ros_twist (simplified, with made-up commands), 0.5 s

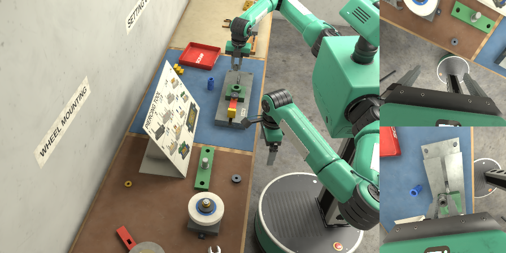R 442 -338 1038, 0 -1 -100, -96 27 -1, 22. L 427 262 1126, 0 0 -100, 0 -100 0, 110. Base. Camera 726 1078 2056, -3 -71 -71, -100 5 0

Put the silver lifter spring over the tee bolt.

right_twist: {linear: {x: -0.023, y: 0.010, z: -0.001}, angular: {x: 0.00, y: 0.00, z: 0.00}}
right_gripper: {position: 0.000}
left_twist: {linear: {x: 0.000, y: 0.000, z: 0.000}, angular: {x: 0.00, y: 0.00, z: 0.00}}
left_gripper: {position: 0.110}
cmd_vel: {linear: {x: 0.000, y: 0.000}, angular: {z: 0.000}}
